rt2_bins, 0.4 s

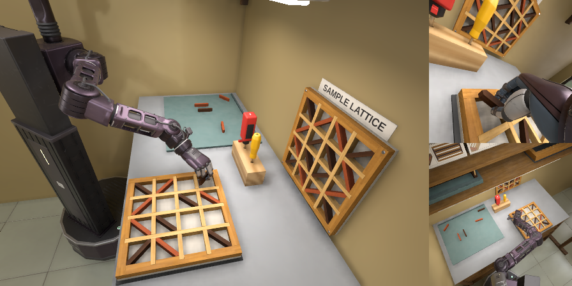R -2 -707 56, 3 -25 -97, -12 -96 24, 8, tips 12 28 105, 20 49 106, 5 49 106, -8 35 48, -18 34 44. Base. Camera -477 -954 614, 72 33 -61, 45 -89 5

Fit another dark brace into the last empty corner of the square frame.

0 128 127 121 125 125 124 255 128 128 128 128 128 128 128 128 128 128 128 128 128 128 128 128 128 128
